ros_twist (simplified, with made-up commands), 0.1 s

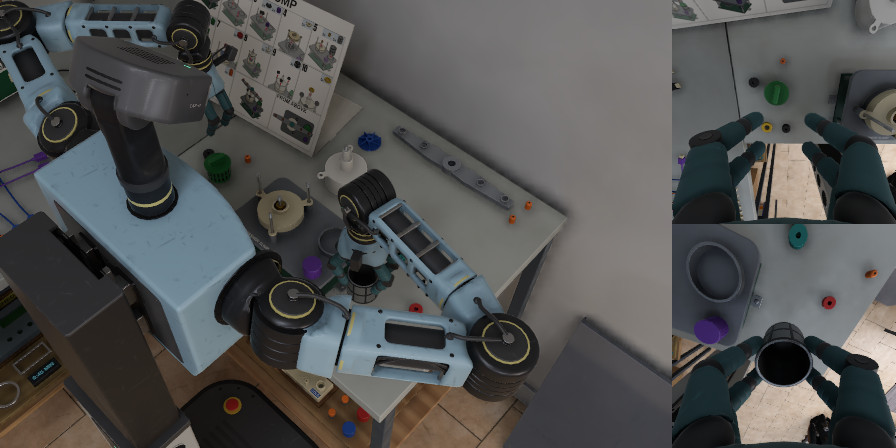R 309 -161 149, 0 0 -100, 39 -92 0, 40, tips 19 -28 131, 19 28 131, -19 28 131, -19 -28 131. L 344 284 202, 0 0 -100, 0 -100 0, 42, tips 18 29 131, 19 -29 131, -19 -29 131, -19 29 131. Base. Camera -216 -598 1230, 43 41 -81, 69 -72 0

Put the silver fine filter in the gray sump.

right_twist: {linear: {x: -0.041, y: 0.185, z: 0.026}, angular: {x: -0.01, y: -0.01, z: -0.24}}
right_gripper: {position: 0.025}
right_thumb: {thumb_x: 0.000, thumb_y: 0.000, thumb_z: 0.000}
right_index: {index_x: 0.000, index_y: 0.000, index_z: 0.000}
right_middle: {middle_x: 0.000, middle_y: 0.000, middle_z: 0.000}
right_ring: {ring_x: 0.000, ring_y: 0.000, ring_z: 0.000}
left_twist: {linear: {x: 0.000, y: 0.000, z: 0.000}, angular: {x: 0.00, y: 0.00, z: 0.00}}
left_gripper: {position: 0.042}
left_thumb: {thumb_x: 0.000, thumb_y: 0.000, thumb_z: 0.000}
left_index: {index_x: 0.000, index_y: 0.000, index_z: 0.000}
left_middle: {middle_x: 0.000, middle_y: 0.000, middle_z: 0.000}
left_ring: {ring_x: 0.000, ring_y: 0.000, ring_z: 0.000}
cmd_vel: {linear: {x: 0.000, y: 0.000}, angular: {z: 0.00}}
